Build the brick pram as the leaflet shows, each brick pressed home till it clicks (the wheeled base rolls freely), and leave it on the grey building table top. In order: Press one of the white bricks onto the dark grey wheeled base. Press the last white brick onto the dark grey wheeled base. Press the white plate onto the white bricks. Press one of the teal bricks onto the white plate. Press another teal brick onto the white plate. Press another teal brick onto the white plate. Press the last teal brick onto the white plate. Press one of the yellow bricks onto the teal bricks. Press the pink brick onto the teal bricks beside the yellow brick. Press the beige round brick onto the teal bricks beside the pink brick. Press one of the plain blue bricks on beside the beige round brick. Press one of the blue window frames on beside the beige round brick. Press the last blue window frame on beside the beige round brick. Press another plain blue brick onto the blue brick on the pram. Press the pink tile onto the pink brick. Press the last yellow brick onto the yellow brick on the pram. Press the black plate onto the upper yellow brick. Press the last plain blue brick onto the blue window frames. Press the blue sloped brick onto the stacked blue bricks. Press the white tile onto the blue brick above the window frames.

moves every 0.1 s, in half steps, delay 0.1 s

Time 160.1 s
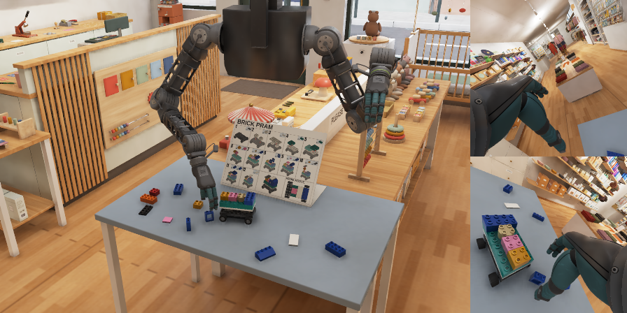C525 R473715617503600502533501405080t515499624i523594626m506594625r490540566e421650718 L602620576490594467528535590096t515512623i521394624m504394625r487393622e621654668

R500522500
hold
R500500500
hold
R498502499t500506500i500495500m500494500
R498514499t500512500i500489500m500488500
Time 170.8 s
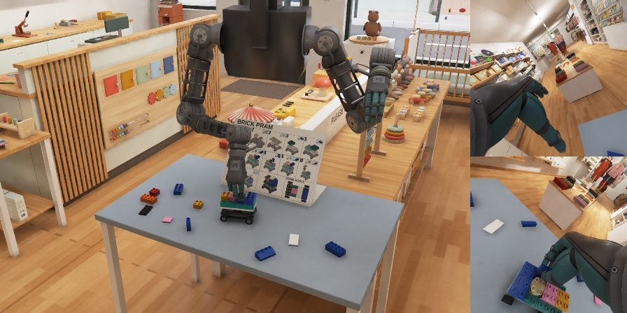C525 R502707614506599509478511403009t514532624i523557626m506557625r490543555e450661707 L602620576490594467528535590096t515512623i521394624m504394625r487393622e621654668

R503504514476500504500
R502508508
R500512504
R498514503
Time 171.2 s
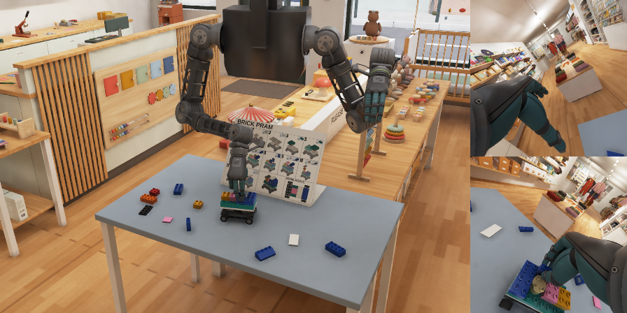C525 R502707615504600496477497403009t514532624i523557626m506557625r490543555e448662713 L602620576490594467528535590096t515512623i521394624m504394625r487393622e621654668

hold
hold
hold
R501504503
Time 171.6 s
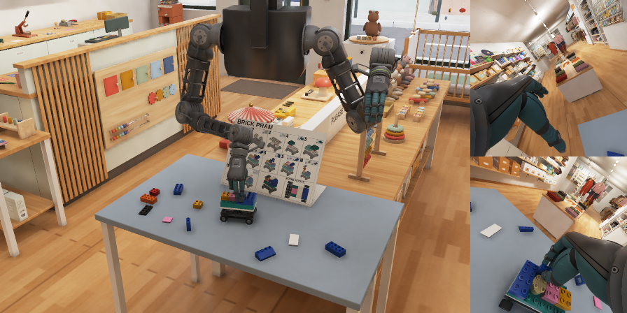C525 R502707615504600496477497403009t514532624i523557626m506557625r490543555e448662714 L602620576490594467528535590096t515512623i521394624m504394625r487393622e621654668

R502502501
R502502501
hold
hold
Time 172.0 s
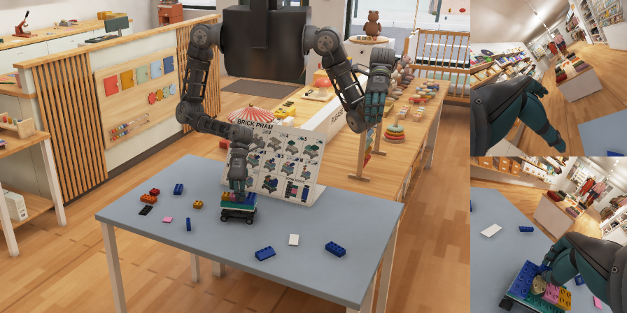C525 R502707615504600496477497403009t514532624i523557626m506557625r490543555e448662713 L602620576490594467528535590096t515512623i521394624m504394625r487393622e621654668

R499502502
hold
Rt502525491i498487495m500489495
Rt501512497i499494498m500495498
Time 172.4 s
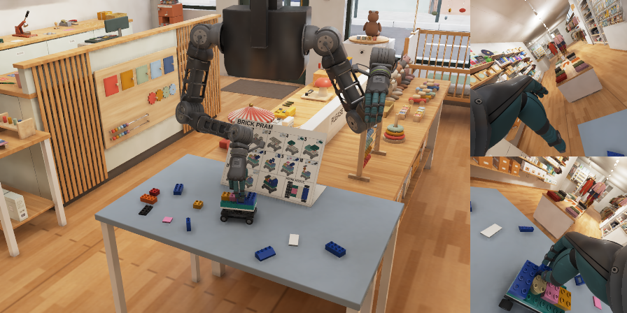C525 R502707615504600497477498403009t514532624i523557626m506557625r490543555e448662713 L602620576490594467528535590096t515512623i521394624m504394625r487393622e621654668

R500504500t500499500i500501500m500501500
Rt500498500i499503500m499503500
R499502502t500496500i500504500m499504500
R499498502t500491500i500512500m500511500r500499503
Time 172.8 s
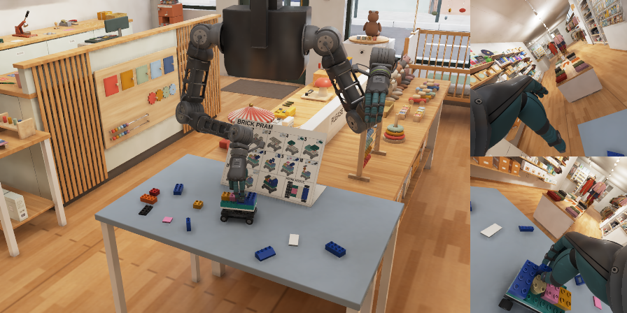C525 R502708615504600497477498403014t515530624i523559626m506560625r490543555e448662713 L602620576490594467528535590096t515512623i521394624m504394625r487393622e621654668

R500492500t500492500r500499505
R497478498500502500500t500497500i500507500r500499505e494498494
R493462496500508500500m501502500r500499505e495498492
R475464491500518500500r500499505
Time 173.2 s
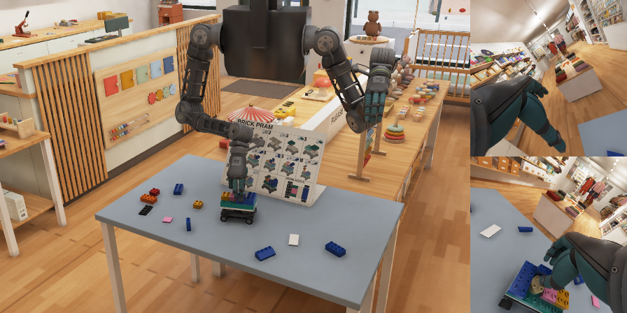C525 R502705615504600497476498403032t515523624i524570626m506570625r490542561e448662713 L602620576490594467528535590096t515512623i521394624m504394625r487393622e621654668

R452480487500530500500r500499504
R437492484500536500500r500499503
R433498482502538501500
R434502481502538501500
